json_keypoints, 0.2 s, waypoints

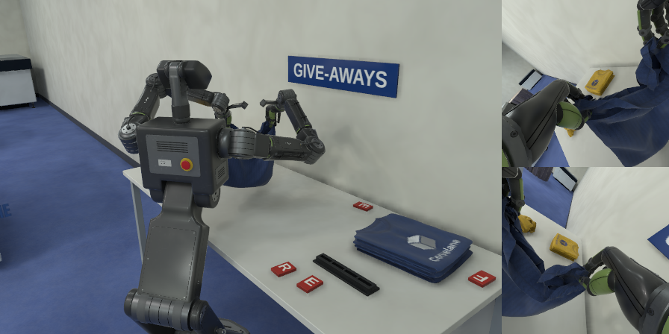R 577 -183 351, 23 17 -96, 76 59 28, 0, tips 16 44 122, 21 57 127, 6 58 126, -12 49 122, -28 50 110. L 472 -6 345, 26 6 -96, -92 -29 -26, 4, tips 18 -44 122, 21 -63 126, 5 -62 126, -13 -55 122, -28 -56 109. Base. Camera -1277 -672 828, 90 29 -34, 29 -96 -3
{"right": {"points": [549.6, -202.9, 465.7, 569.6, -188.5, 347.9, 584.7, -176.8, 353.6], "thumb": [16.2, 43.5, 122.3], "index": [20.9, 57.1, 126.5], "middle": [6.4, 58.0, 126.2], "ring": [-12.4, 48.5, 122.0], "little": [-27.8, 50.3, 109.7]}, "left": {"points": [441.1, -13.6, 460.2, 461.0, -9.5, 341.4, 482.9, -2.5, 347.7], "thumb": [17.6, -43.6, 121.6], "index": [20.5, -62.9, 126.1], "middle": [4.6, -62.0, 125.7], "ring": [-12.7, -54.5, 121.8], "little": [-28.0, -56.0, 109.1]}, "base": [0.0, 0.0, 0.000]}

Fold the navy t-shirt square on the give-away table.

{"right": {"points": [548.8, -198.2, 476.1, 573.7, -181.9, 359.4, 589.6, -171.6, 365.9], "thumb": [21.8, 81.5, 98.0], "index": [19.1, 28.5, 112.1], "middle": [5.2, 42.3, 118.0], "ring": [-12.4, 49.3, 122.0], "little": [-27.7, 50.7, 109.7]}, "left": {"points": [459.4, 3.9, 471.9, 486.3, 8.1, 354.6, 504.8, 12.5, 360.7], "thumb": [21.4, -78.1, 99.2], "index": [19.9, -35.3, 113.9], "middle": [4.9, -47.4, 118.9], "ring": [-12.5, -55.1, 121.4], "little": [-28.0, -55.9, 109.1]}}
